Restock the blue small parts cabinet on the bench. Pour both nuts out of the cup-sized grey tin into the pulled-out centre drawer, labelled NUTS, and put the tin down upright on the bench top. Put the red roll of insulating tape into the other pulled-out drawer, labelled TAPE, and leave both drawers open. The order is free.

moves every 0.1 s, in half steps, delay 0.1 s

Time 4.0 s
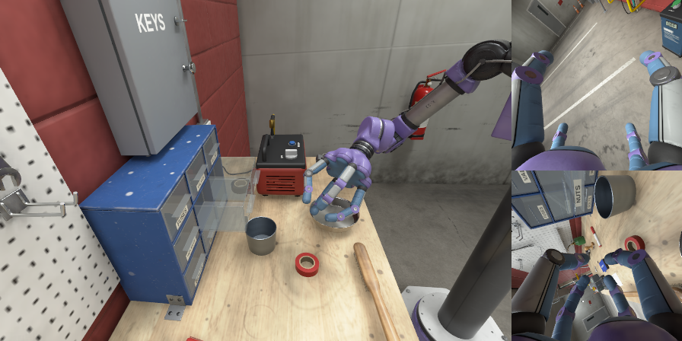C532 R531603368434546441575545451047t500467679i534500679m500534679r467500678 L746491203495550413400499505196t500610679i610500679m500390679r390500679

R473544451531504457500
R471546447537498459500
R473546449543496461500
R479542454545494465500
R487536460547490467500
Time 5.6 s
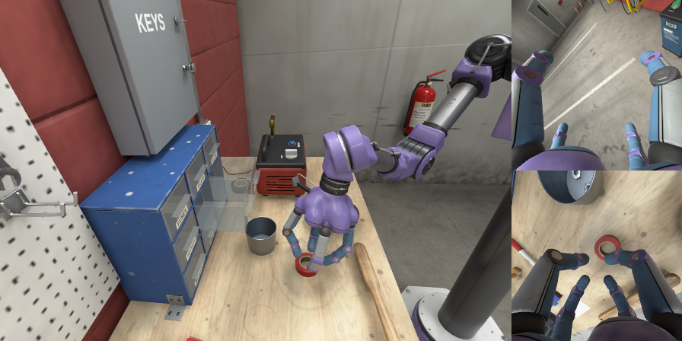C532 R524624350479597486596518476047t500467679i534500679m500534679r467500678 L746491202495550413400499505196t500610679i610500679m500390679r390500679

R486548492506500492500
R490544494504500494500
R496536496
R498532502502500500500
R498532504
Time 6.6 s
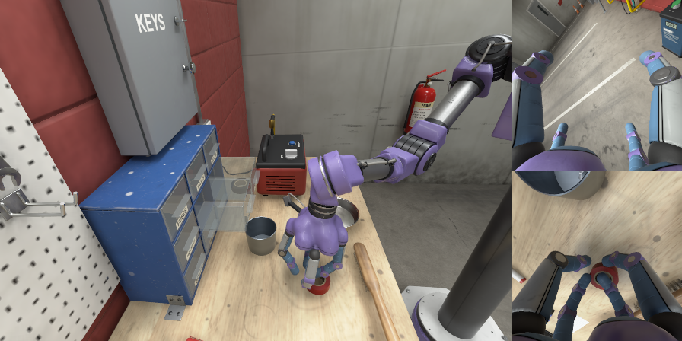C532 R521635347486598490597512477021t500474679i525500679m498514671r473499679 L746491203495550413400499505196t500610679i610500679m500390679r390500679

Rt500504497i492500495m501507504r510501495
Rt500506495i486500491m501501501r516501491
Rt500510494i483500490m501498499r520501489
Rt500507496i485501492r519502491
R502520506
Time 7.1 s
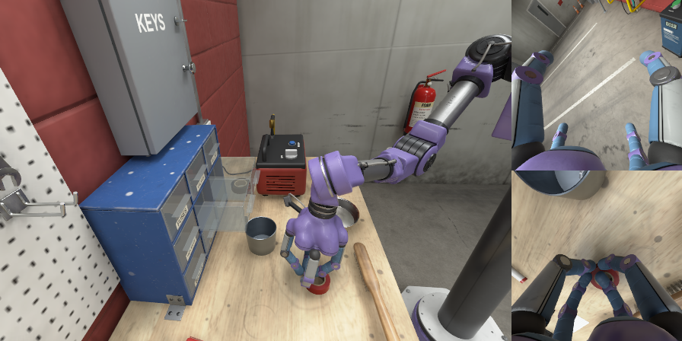C532 R521636347485598490597513477004t500486675i516498676m499510670r477496677 L746491202495550413400499505196t500610679i610500679m500390679r390500679

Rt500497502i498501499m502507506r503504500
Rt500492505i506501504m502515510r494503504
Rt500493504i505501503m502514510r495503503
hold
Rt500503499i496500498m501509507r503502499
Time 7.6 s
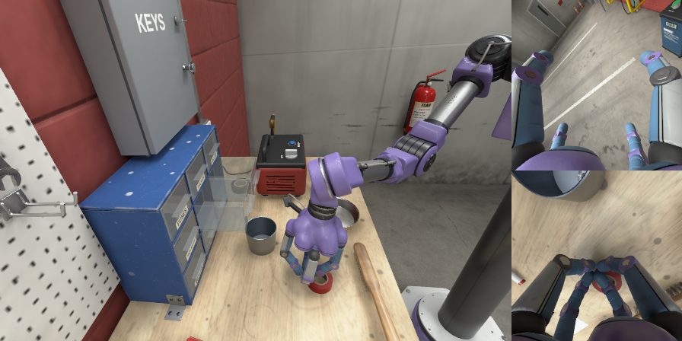C532 R521636348485598490597513477006t500482677i516500676m499507668r484498676 L746490203495550413400499505196t500610679i610500679m500390679r390500679

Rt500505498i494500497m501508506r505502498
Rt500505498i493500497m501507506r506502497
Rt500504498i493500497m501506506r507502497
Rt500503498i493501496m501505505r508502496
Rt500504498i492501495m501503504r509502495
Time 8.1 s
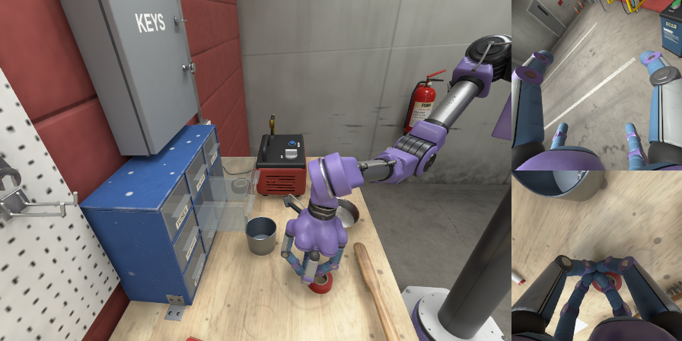C532 R521637348485598491597513477000t500487674i513499675m499506668r486497675 L746491203495550413400499505196t500610679i610500679m500390679r390500679

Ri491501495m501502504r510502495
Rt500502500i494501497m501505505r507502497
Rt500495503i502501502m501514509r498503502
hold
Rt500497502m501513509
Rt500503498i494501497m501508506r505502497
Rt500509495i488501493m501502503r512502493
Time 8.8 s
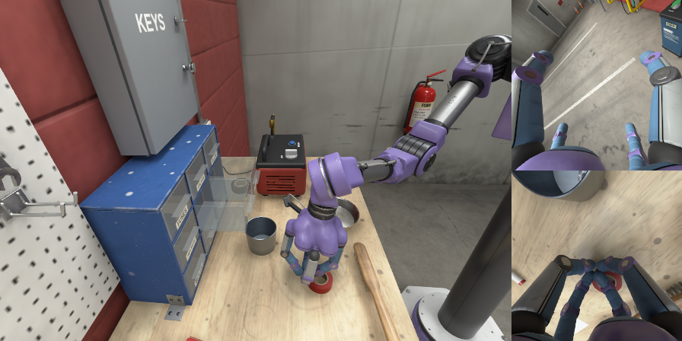C532 R521636348485598491597513477003t500483677i515500677m499506668r485498676 L746490203495550413400499505196t500610679i610500679m500390679r390500679

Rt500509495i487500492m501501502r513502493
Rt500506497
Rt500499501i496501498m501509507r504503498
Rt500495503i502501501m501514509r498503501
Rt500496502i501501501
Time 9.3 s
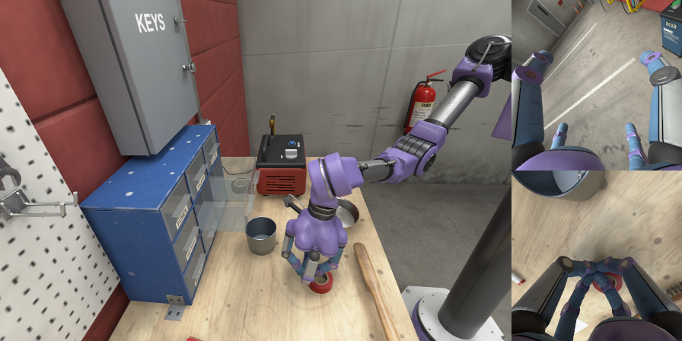C532 R521637348485598491597513477000t500487675i513499676m499505668r486498676 L746490203495550413400499505196t500610679i610500679m500390679r390500679

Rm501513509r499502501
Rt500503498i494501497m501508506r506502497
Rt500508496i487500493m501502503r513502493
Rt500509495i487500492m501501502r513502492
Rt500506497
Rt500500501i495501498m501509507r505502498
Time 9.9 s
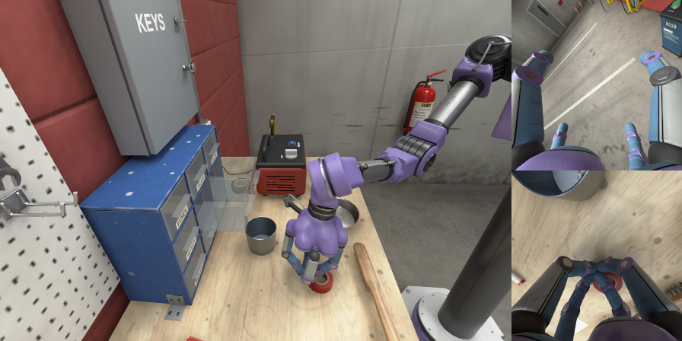C532 R521637348485598491597513477000t500489675i513499676m499504668r486498676 L746491203495550413400499505196t500610679i610500679m500390679r390500679

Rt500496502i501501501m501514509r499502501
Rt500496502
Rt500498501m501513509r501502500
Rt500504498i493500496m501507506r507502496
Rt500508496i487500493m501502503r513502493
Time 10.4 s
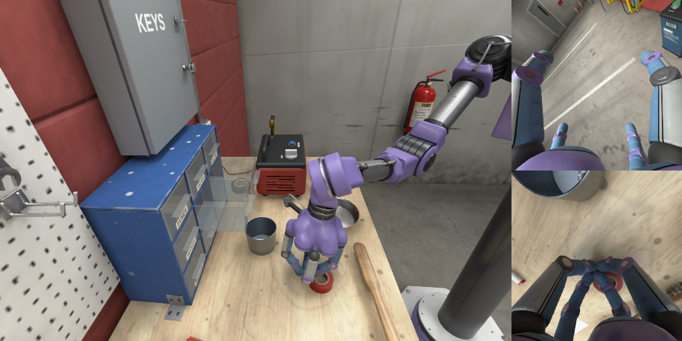C532 R521636348485598491597513477000t500485677i514500677m499505668r484498677 L746490203495550413400499505196t500610679i610500679m500390679r390500679

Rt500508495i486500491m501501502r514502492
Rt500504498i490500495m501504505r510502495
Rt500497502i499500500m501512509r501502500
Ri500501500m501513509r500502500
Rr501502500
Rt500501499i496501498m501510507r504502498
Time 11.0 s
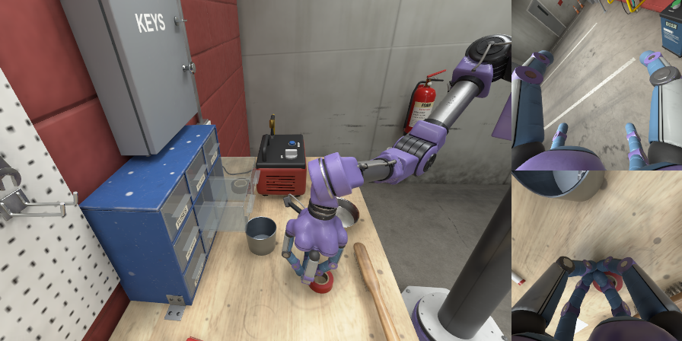C532 R521636348485598491597513477000t500486677i514500677m499504669r485498677 L746490203495550413400499505196t500610679i610500679m500390679r390500679

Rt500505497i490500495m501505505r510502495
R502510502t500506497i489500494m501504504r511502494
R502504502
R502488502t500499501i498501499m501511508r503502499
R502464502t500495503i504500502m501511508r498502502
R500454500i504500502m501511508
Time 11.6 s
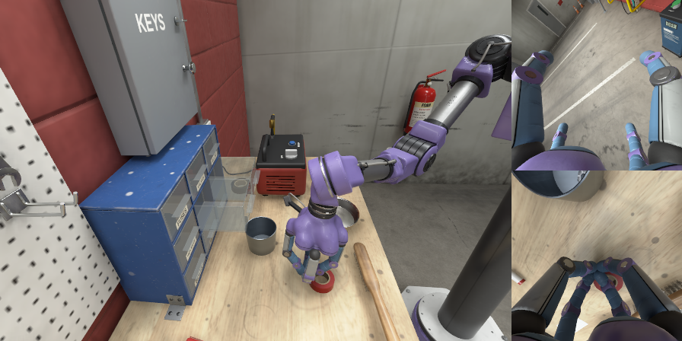C532 R522635348485599491597512477001t500488677i513500677m499509673r486499677 L745491202495550413400499505196t500610679i610500679m500390679r390500679

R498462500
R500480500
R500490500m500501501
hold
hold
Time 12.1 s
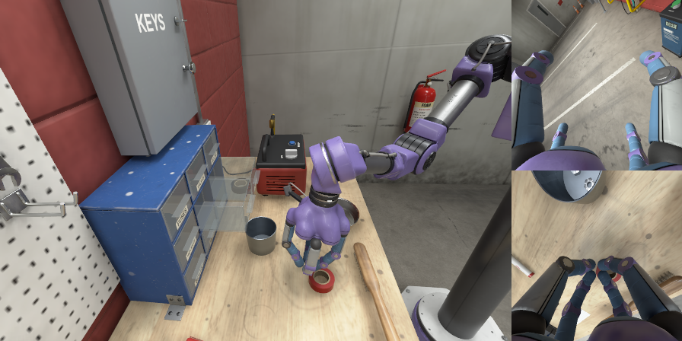C532 R521628348485598491597512477014t500483679i516500679m500517679r484500679 L746491202495550413400499505196t500610679i610500679m500390679r390500679

hold
R502500498t500488500i512500500m500511500r488500500
R504502494t500484500i517500500m500516500r483500500
R508502486t500486500
R512504480
R515504476
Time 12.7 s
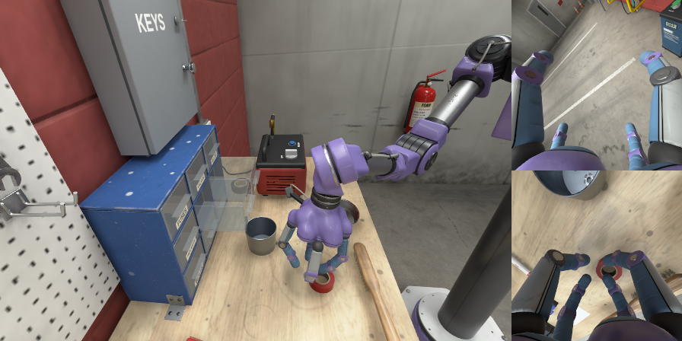C532 R522628346485598491597512477043t500468679i531500678m500531679r469500678 L745491202495550413400499505196t500610679i610500679m500390679r390500679

R517504474
R517504472
R517504472
R515502476
R512502482498500500500
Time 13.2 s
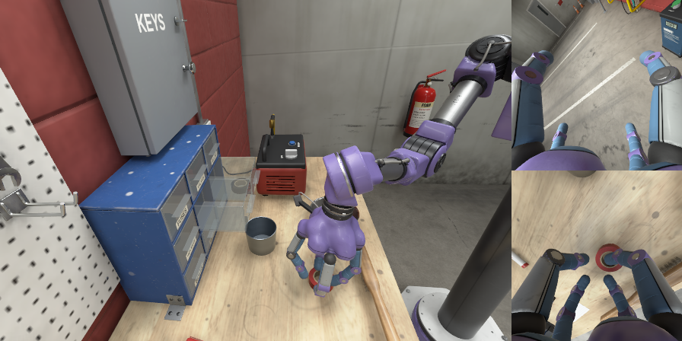C532 R527629339485598491597512477046t500467679i533500679m500533679r467500679 L746491202495550413400499505196t500610679i610500679m500390679r390500679

R508502488
R506502492
hold
hold
hold
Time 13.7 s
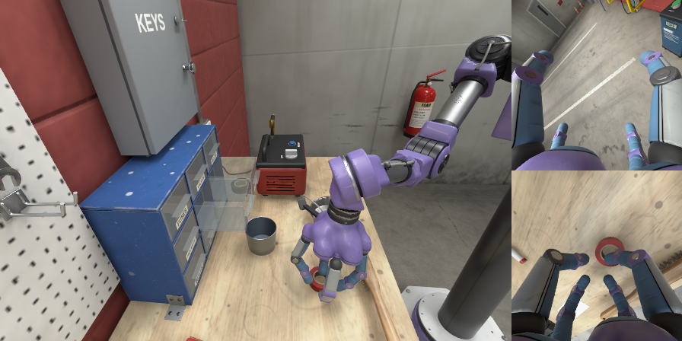C532 R529630337485598490597512477046t500467679i533500679m500533679r467500679 L746491202495550413400499505196t500610679i610500679m500390679r390500679

R500506502
R500512502
R498522500
R498528500502500498500
R500530500
R500524500500500500500
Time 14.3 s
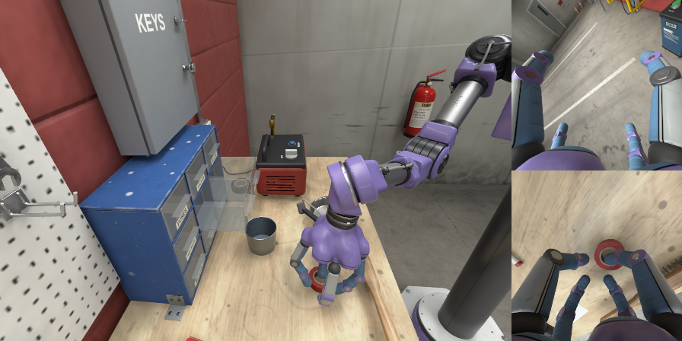C532 R528634337486599491597512477046t500467679i533500679m500533679r467500679 L746491202495550413400499505196t500610679i610500679m500390679r390500679

R500518500
R502512500
hold
hold
R500508500i502501501
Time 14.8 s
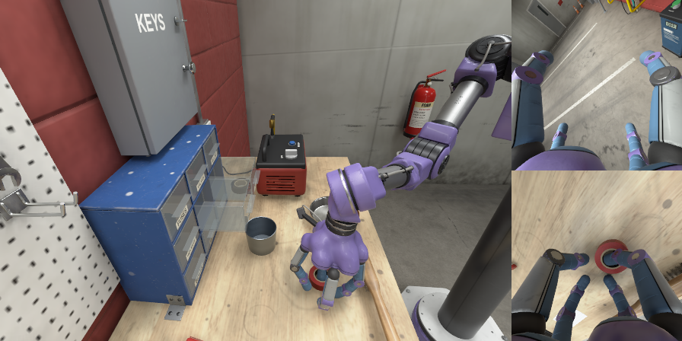C532 R528637337486599491597512477046t500467679i532499678m500533679r467500679 L746491203495550413400499505196t500610679i610500679m500390679r390500679

hold
hold
R498508500504500496500
R496510498510500490500t500505500i497501501m500495500r505500500
R496508496512500488500i497500501
R496506498512502490500i496500500
